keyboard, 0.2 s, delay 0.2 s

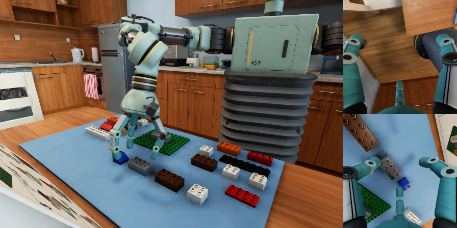R -91 229 417, -16 97 -20, -98 -13 14, 84, tips 0 -50 147, 43 25 146, -43 25 146. L 527 41 288, 0 100 0, -94 0 34, 142, tips 0 82 147, 71 -41 147, -71 -41 147. Base. Camera 1050, 0 31 95, 100 0 0

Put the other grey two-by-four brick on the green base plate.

R> r1
